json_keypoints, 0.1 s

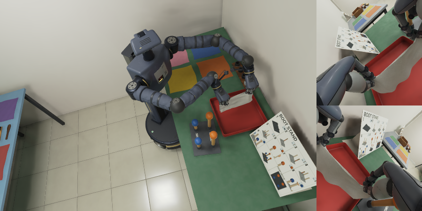R 574 62 203, 3 -2 -100, 92 -38 4, 0, tips 16 38 125, 23 50 125, 8 49 124, -10 43 56, -22 42 51. L 672 210 202, 3 -2 -100, -69 73 -4, 0, tips 14 -39 125, 24 -47 125, 7 -50 127, -10 -43 56, -22 -42 50. Base. Camera 849 -659 1489, -44 32 -84, 80 56 -21
{"right": {"points": [569.9, 64.5, 323.1, 564.3, 66.1, 202.8, 582.8, 58.4, 203.5], "thumb": [15.7, 38.3, 124.8], "index": [22.8, 49.7, 125.4], "middle": [7.8, 49.5, 124.4], "ring": [-10.0, 43.3, 55.6], "little": [-21.9, 42.0, 50.7]}, "left": {"points": [667.9, 212.8, 321.8, 665.0, 217.4, 201.5, 678.8, 202.9, 202.3], "thumb": [13.6, -38.7, 125.3], "index": [24.0, -47.5, 124.8], "middle": [7.2, -49.9, 126.5], "ring": [-9.9, -43.0, 55.8], "little": [-21.8, -41.6, 50.4]}, "base": [0.0, 0.0, 0.000]}

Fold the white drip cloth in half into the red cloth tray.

{"right": {"points": [582.9, 56.2, 316.3, 577.4, 58.0, 196.0, 595.5, 49.6, 196.7], "thumb": [18.9, 70.6, 109.3], "index": [19.4, 33.9, 118.6], "middle": [4.8, 36.7, 117.3], "ring": [-9.7, 42.8, 55.8], "little": [-21.6, 42.0, 50.7]}, "left": {"points": [687.8, 199.5, 315.7, 685.5, 204.6, 195.4, 698.6, 189.5, 196.2], "thumb": [18.7, -72.5, 109.2], "index": [18.7, -32.8, 118.1], "middle": [4.0, -33.1, 116.9], "ring": [-10.1, -43.2, 55.8], "little": [-21.4, -41.7, 50.4]}}
